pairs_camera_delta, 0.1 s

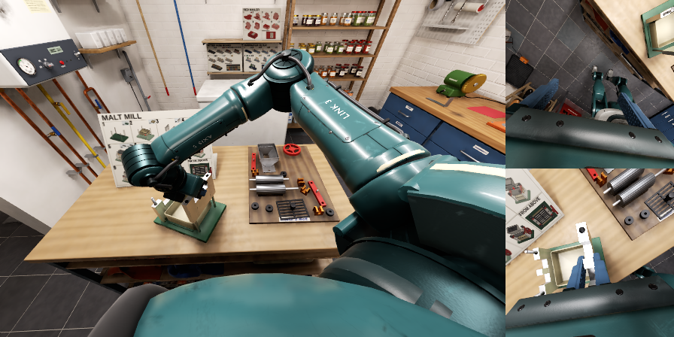R -159 66 495, 16 34 93, 94 24 -25, 16. L -372 136 129, 0 73 68, 85 -36 39, 110. Base. Head -32 43. Camera 555, 0 -73 -68

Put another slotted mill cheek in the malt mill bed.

R: position x=+0 y=+24 z=+21 grip=-15 | L: position x=+0 y=+0 z=+0 | base forward=+0 left=+0 turn_left=+0.0 | head pan=+0.2 tilt=+0.0
